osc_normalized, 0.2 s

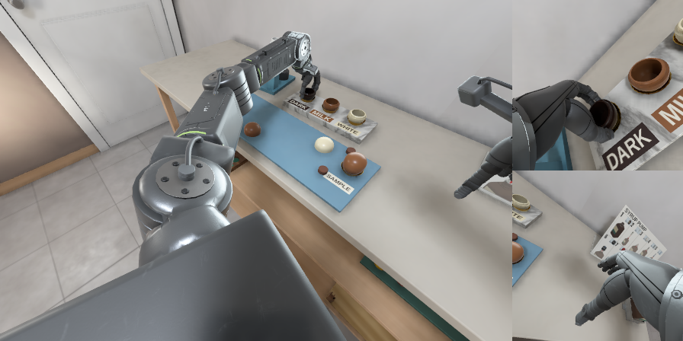R 468 74 206, 0 0 -100, 100 0 0, 81, tips 13 -10 103, 18 89 104, 3 90 105, -11 90 102, -24 88 86. L 596 607 46, 0 0 -100, -97 -22 0, 50, tips 13 -8 105, 20 -71 105, 5 -71 105, -8 -35 51, -18 -34 46. Base. Camera 90 70 445, 30 56 -77, 88 -47 0

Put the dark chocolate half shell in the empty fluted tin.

[0.000, 0.000, 0.000, 0.000, 0.000, 0.000, -1.00, 0.000, 0.000, 0.000, 0.000, 0.000, 0.000, 0.000, 0.000, 0.000, 0.000, 0.000, 0.000, 0.000, 0.000, 0.000, -0.003, -0.003, 0.001, 0.000, 0.000, 0.000, 0.12, 0.000, 0.000, 0.000, 0.000, 0.000, 0.000, 0.000, 0.000, 0.000, 0.000, 0.000, 0.000, 0.000, 0.000, 0.000, 0.000, 0.000, 0.000]
